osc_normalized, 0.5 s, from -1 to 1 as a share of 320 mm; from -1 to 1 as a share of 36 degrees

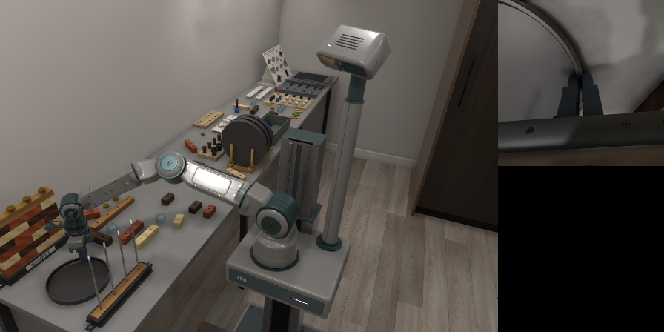R 296 -632 17, 1 -1 -100, -81 -59 0, 5. Base. Camera 960 297 980, -79 -35 -50, -42 90 3

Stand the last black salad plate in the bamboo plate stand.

[-0.006, -0.002, 0.050, -0.071, 0.093, 0.002, 0.99, 0.000, 0.000, 0.000]
